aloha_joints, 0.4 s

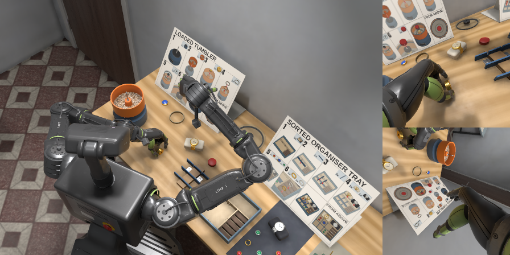R joints 114 43 -73 109 88 -74 -46, 497 -113 358, 82 -17 -55, -1 95 -31, 96, tips 15 -12 123, 21 106 124, 4 106 125, -13 107 122, -28 104 102. L joints 64 40 -79 133 39 -72 82, 371 10 23, -9 -32 -94, -96 29 -1, 23, tips 15 -21 125, 15 -73 125, 6 -43 74, -10 -40 66, -21 -40 59. Torso joints 317. Base. Camera -410 -533 1522, 51 26 -82, 44 -90 -1
[1.111, 0.694, -1.385, 2.321, 0.673, -1.248, 1.434, 0.24, 0.015, -0.021, 0.125, 0.015, -0.073, 0.125, 0.006, -0.043, 0.074, -0.010, -0.040, 0.066, -0.021, -0.040, 0.059, 1.992, 0.756, -1.269, 1.895, 1.535, -1.295, -0.799, 1.00, 0.015, -0.012, 0.123, 0.021, 0.106, 0.124, 0.004, 0.106, 0.125, -0.013, 0.107, 0.122, -0.028, 0.104, 0.102, 0.317, 0.000, 0.000, 0.000]

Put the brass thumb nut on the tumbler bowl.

[1.235, 0.491, -1.480, 2.294, 0.658, -1.581, 1.437, 0.23, 0.015, -0.021, 0.125, 0.015, -0.073, 0.125, 0.006, -0.043, 0.074, -0.010, -0.040, 0.065, -0.021, -0.039, 0.060, 1.991, 0.757, -1.269, 1.897, 1.535, -1.294, -0.798, 1.00, 0.015, -0.012, 0.123, 0.021, 0.106, 0.124, 0.004, 0.106, 0.125, -0.013, 0.107, 0.122, -0.028, 0.104, 0.102, 0.318, 0.000, 0.000, 0.001]
